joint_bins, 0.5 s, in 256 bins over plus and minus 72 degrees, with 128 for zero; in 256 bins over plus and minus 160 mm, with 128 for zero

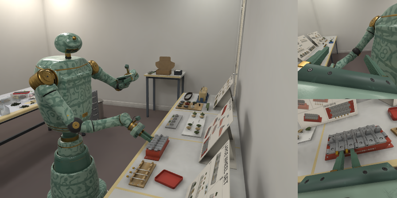R joints 37 -1 -47 71 -8 -64 -104, 632 -25 843, 85 0 -52, 0 -100 0, 20. L joints 32 50 -19 125 -69 70 -87, 361 107 1157, -10 -99 -7, -96 11 -25, 110. Torso joints 342. Base. Camera 1032 -1188 1469, -32 90 -28, 94 33 -1

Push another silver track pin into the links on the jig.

121 136 131 148 136 119 123 46 128 128 128 128 128 128 128 255 128 128 128 128
